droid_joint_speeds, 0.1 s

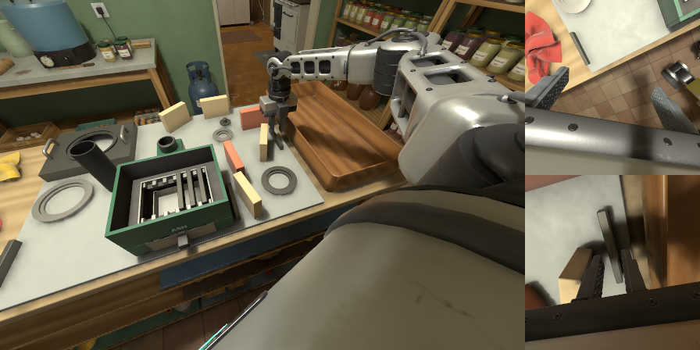R joints 87 57 -104 67 -85 75 -152, 506 -434 63, 0 0 -100, -32 -95 0, 25. L joints -18 139 28 119 121 -60 166, 407 238 289, 26 0 -97, -84 -50 -23, 110. Torso joints 404. Base. Head -38 50. Camera 100 -48 472, 50 -40 -77, -62 -78 0

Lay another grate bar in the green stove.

[-0.14, -0.03, -0.01, -0.03, -0.01, -0.15, 0.01, 0.78, 0.00, 0.00, 0.00, 0.00, 0.00, 0.00, 0.00, 0.00, 0.000, 0.000, 0.000, 0.00, 0.00, 0.00]
